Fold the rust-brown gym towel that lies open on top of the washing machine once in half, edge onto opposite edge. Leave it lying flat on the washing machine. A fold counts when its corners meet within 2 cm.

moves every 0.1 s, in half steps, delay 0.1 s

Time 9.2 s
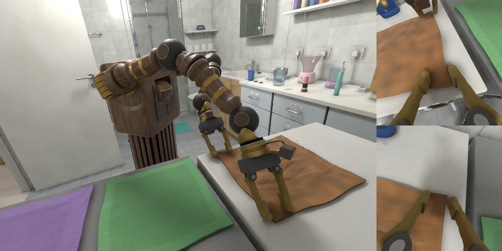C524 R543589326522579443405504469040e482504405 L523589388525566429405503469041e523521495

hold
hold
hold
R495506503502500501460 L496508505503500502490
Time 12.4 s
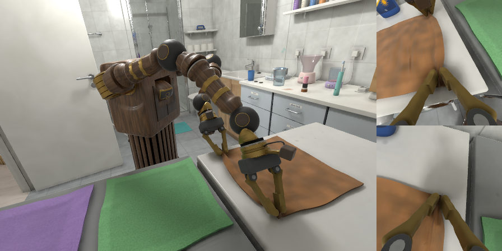C524 R543590326521580443405503469003e482505405 L523589388526566430405504469004e523522495

hold
hold
hold
hold
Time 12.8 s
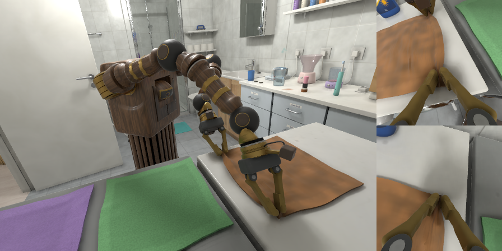C524 R543590326521580443405503469003e482505405 L523589388526566430405504469004e523522495

hold
hold
hold
hold
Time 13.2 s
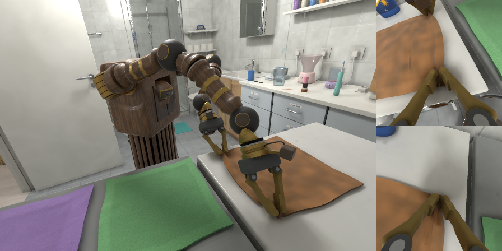C524 R543590326521580443405503469003e482505405 L523589388526566430405504469004e523522495

hold
hold
hold
hold
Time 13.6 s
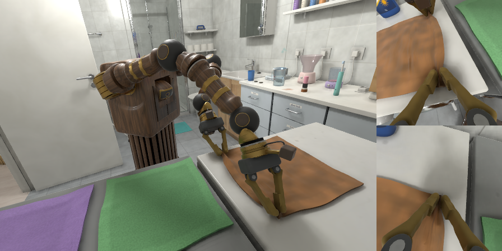C524 R543590326521580443405503469003e482505405 L523589388526566430405504469004e523522495

hold
hold
hold
hold
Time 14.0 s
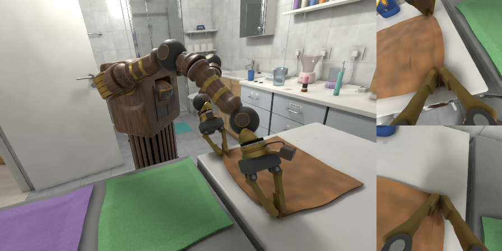C524 R543590326521580443405503469003e482505405 L523589388526566430405504469004e523522495

hold
hold
hold
hold
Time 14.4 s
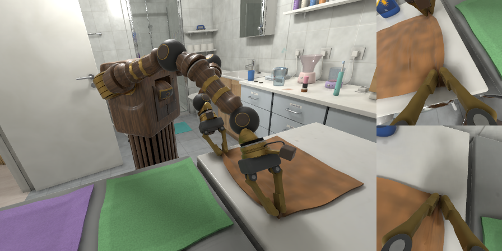C524 R543590326521580443405503469003e482505405 L523589388526566430405504469004e523522495

hold
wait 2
R493486502 L493490502
R492468501 L490470503
R490442500 L487444500
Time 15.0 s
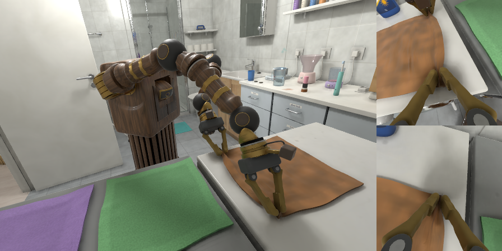C524 R543589326521580444405503469003e482505405 L523589388525567430405504469004e523522495

R487420500 L484420500
R486402499 L483402499
R482392496 L481392498e491452505
R481386492499498502500 L478386495500498503500
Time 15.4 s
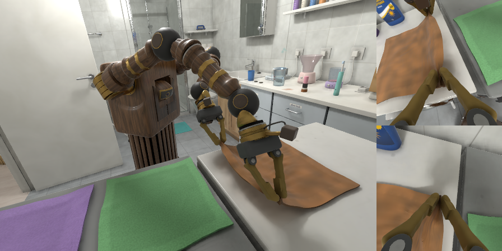C524 R541576326521580444405503469003e479497406 L521575387525567430405504469004e522513496

R478386493499498504500e476480479 L474388494499498504500
R476394491e479488478 L474394494499498504500
R476406491499498504500e485496478 L472408493499498504500
R479424494498498503500e493508479 L477424494
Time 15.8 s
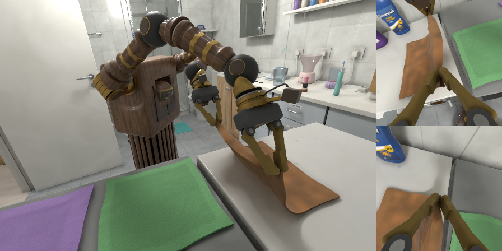C524 R538556324520580444405501468003e471484405 L517555386525567430405501468004e518501497

R484442495e502516481 L480442497498500503500
R488466498e509528482 L487466500499500502500
hold
hold
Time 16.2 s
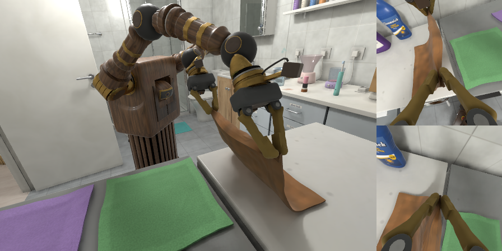C524 R536549323520580443405500468003e469481405 L515548385524567430405500468004e517498497

L496498502
R495498503
hold
hold
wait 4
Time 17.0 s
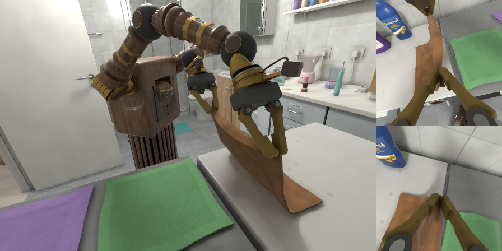C524 R536548323519580443405500468003e468481405 L515548385524567430405500468004e517498497

hold
hold
hold
hold
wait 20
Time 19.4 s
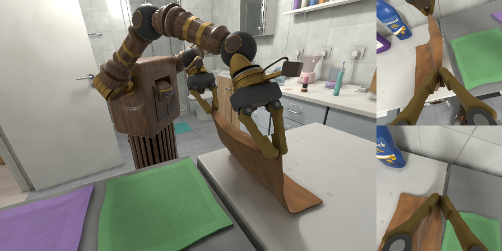C524 R536548323519580443405500468003e468481405 L515548385524567430405500468004e517498497

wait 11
R491518505 L497520508500502500500
R488542508500504500500 L500542510500504500500
R489568514500506500500 L503568518500506500500
R498578519500508500500 L513578526500508500500
R523570523 L535570530
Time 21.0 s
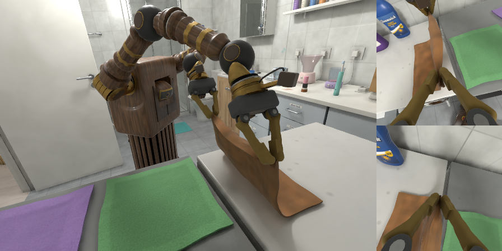C524 R535554323519580443405500469003e470483406 L515554386523567429405500469004e518500498

R550554527 L556556532
R569546529501502496500 L572550532
R573550530503500490500 L575552531
R569558529506500479500 L572560529
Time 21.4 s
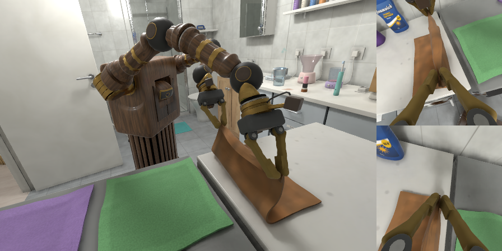C524 R543565327517580443404500472003e477491408 L524564390521567428404500472004e524506502

R564564525507500472500 L564566528e532568518
R557568522509500463500 L557572525502500501500
R551570520511500460500 L550574524
R539564518511498463500 L538568520
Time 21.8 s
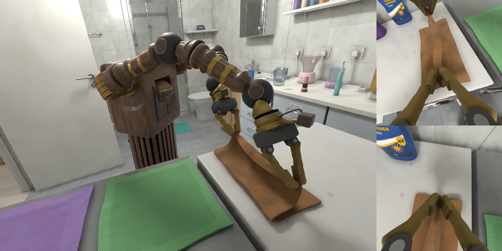C524 R555576331527579445405514473003e481501406 L536575394521567429404500472004e530513506

R527552514508498471500 L528556517
R514530511505500481500 L513536513
R504514508
R498502506501500496500
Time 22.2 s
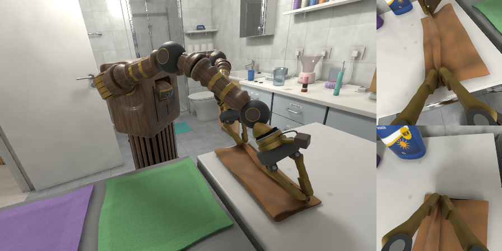C524 R561585333541576449409532474003e482506404 L543585396520567429404499472004e532520508

hold
L493500505
hold
hold
R498496506 L497500508
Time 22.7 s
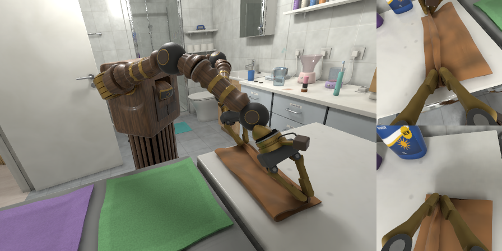C524 R562586333543575450410534474003e482507403 L543585396520567429404499472004e532520507

R502496507500500500522 L501502508501500498521
R511496512 L513502513
R520494513500500500540 L519500515500500500540
R522488515500500500533 L523496516500500500532
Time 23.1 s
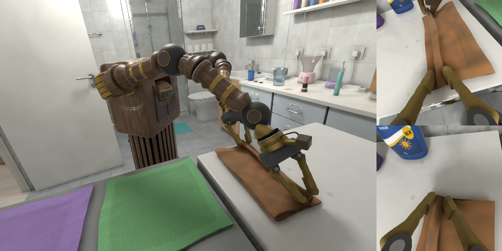C524 R563586333542575450410534474026e483508404 L545586397521567429404500472027e532520508

R520480516500500500523 L520488516500500500522
R509458520 L511464519
R500432526498500499518 L497436526500500500518e508480519
R489408540 L483412540
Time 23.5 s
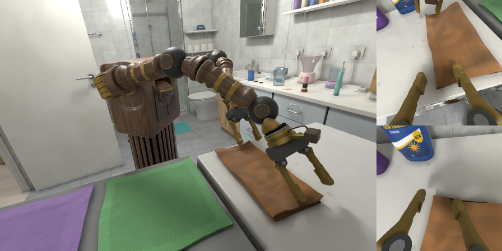C524 R568582335542576450409533474062e484510405 L549582398520567429404500472062e533519510

R478398554498498499523 L472402557500500500523
R467404564 L466406572
R459416567500500500513 L461420579500500500513
R456438562 L460440576
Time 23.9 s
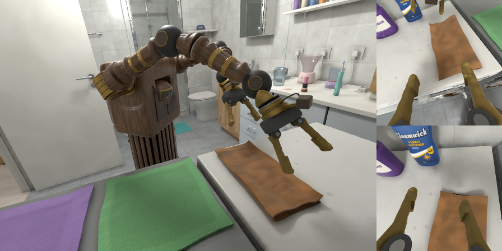C524 R565566343543575449410534473095e481495412 L546566408521567428404500472095e535507519

R462456551 L465458564
R474476533 L476478543
hold
R492496507
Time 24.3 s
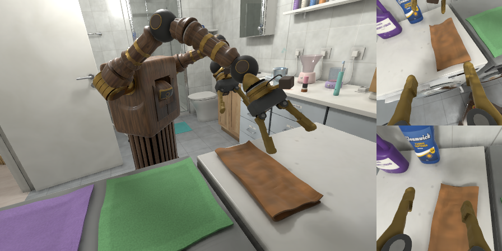C524 R559559351543575449410534474100e477483420 L541559417521566428404500472100e536500530

hold
hold
hold
hold
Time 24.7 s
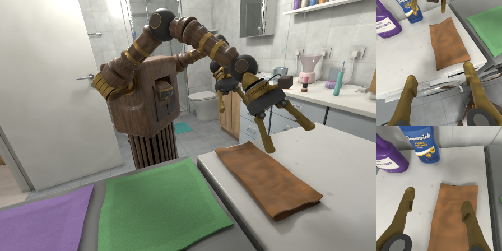C524 R559559351543575449410534474100e477482421 L541559417521567428404500472100e536500530

hold
hold
hold
hold
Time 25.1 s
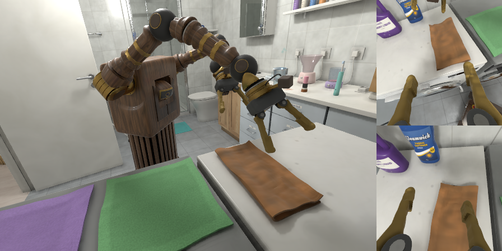C524 R559559351543575449410534474100e477482421 L541559417521567428404500472100e536500530

done
